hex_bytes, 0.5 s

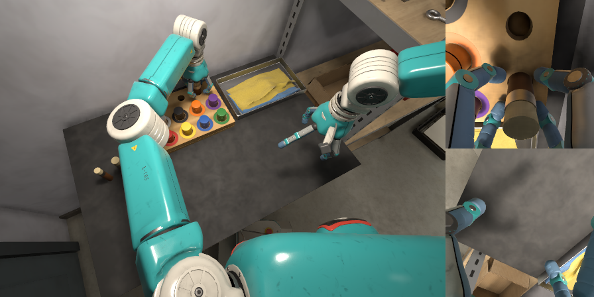R 253 471 242, 0 100 1, -28 -1 96, 92, tips 0 -53 123, 96 0 108, 0 52 123, -96 0 109. L -67 586 489, 1 100 1, -94 0 33, 44, tips 0 29 123, 28 0 123, 0 -29 123, -28 0 123. Base. Camera 642, 3 91 40, 100 -4 0

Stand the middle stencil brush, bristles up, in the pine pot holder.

8008008008008008004468008008008008008008008008008008008007F87FD69C800800800A68800800800800800800800800800800800800800800800
